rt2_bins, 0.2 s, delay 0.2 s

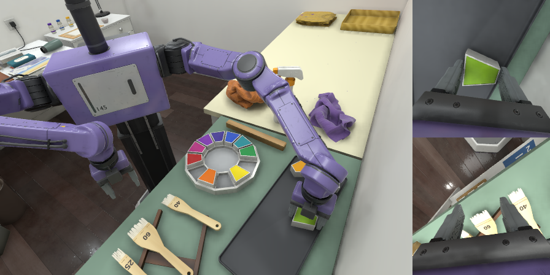R 381 -45 983, 0 0 -100, -22 97 0, 67. L 627 434 895, 0 0 -100, 77 64 0, 66. Base. Camera 852 141 1534, -71 14 -69, 30 94 -12

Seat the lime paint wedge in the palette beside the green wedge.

0 128 128 128 128 128 128 72 128 128 136 128 128 128 114 128 128 128
